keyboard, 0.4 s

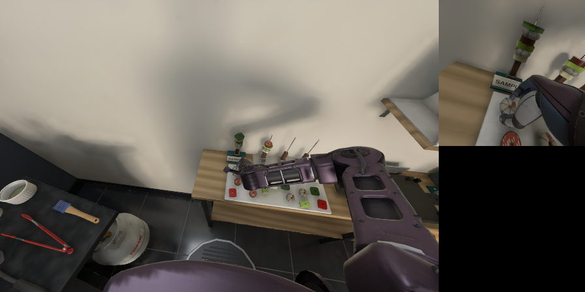R 76 605 336, -31 94 15, 40 -2 92, 19, tips 13 17 104, 13 61 105, 5 37 57, -8 34 52, -17 33 47. Base. Head 8 52. Camera 643, 0 79 62, 100 0 0

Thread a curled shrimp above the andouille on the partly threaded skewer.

> d44 r71 w5 e8 x15 middle 0 0 -3 ring 0 0 -2 little 0 0 -3
